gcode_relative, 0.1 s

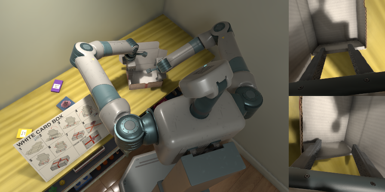R 609 -114 67, 46 -10 -88, 88 -9 47, 80. L 627 69 82, 0 0 -100, -99 10 0, 58. Base. Camera -229 350 1367, 45 -22 -86, -30 -95 8

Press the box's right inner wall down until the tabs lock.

T1 G91 G1 X-0.5 Y-0.1 Z0.4 A0.1 B-0.4 C-0.1 S80.2
T2 G91 G1 X0.0 Y0.0 Z0.0 A0.0 B0.0 C0.0 S58.0
